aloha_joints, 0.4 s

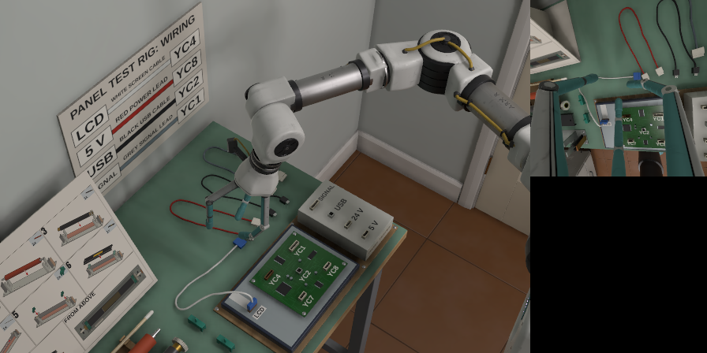R joints 90 38 -90 88 -97 73 13, 628 -76 122, 25 15 -96, -74 -61 -29, 54, tips 0 -51 199, 21 12 200, -21 12 200. Torso joints 382. Base. Camera 142 731 1437, 29 -56 -78, -89 -46 0
[1.577, 0.657, -1.573, 1.544, -1.699, 1.281, 0.221, 0.31, 0.000, -0.051, 0.199, 0.021, 0.012, 0.200, -0.021, 0.012, 0.200, 0.382, 0.000, 0.000, 0.000]

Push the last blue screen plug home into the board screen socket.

[1.555, 0.585, -1.571, 1.328, -1.586, 1.344, -0.268, 0.31, 0.000, -0.052, 0.200, 0.022, 0.012, 0.200, -0.021, 0.012, 0.200, 0.384, 0.000, 0.000, 0.000]
